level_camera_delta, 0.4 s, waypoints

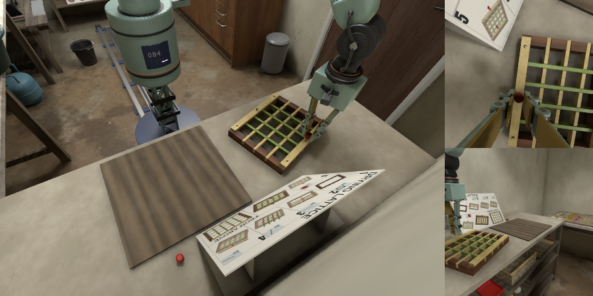R 333 586 514, 0 100 0, -72 0 70, 20. Camera 680, 2 80 60, 100 -3 0

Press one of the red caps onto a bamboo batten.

R498514499500500500480
